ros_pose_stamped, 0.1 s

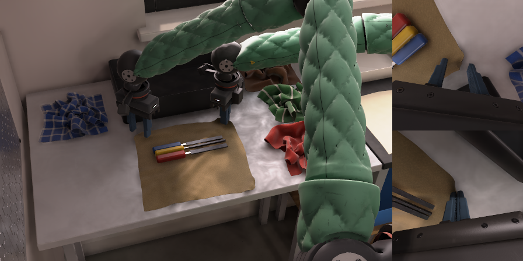R 735 338 24, 0 0 -100, 84 -55 0, 2. L 705 581 29, -1 0 -100, 59 81 0, 40. Camera -356 519 943, 75 -7 -66, -9 -100 0
right_pose: {position: {x: 0.7351, y: 0.3381, z: 0.0245}, orientation: {x: 0.879, y: 0.477, z: -0.001, w: 0.000}}
right_gripper: {position: 0.0017}
left_pose: {position: {x: 0.7050, y: 0.5815, z: 0.0287}, orientation: {x: -0.312, y: -0.950, z: -0.001, w: 0.003}}
left_gripper: {position: 0.0400}

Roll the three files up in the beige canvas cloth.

right_pose: {position: {x: 0.7351, y: 0.3380, z: 0.0248}, orientation: {x: 0.879, y: 0.476, z: -0.001, w: 0.000}}
right_gripper: {position: 0.0005}
left_pose: {position: {x: 0.7052, y: 0.5816, z: 0.0268}, orientation: {x: -0.312, y: -0.950, z: -0.001, w: 0.001}}
left_gripper: {position: 0.0370}
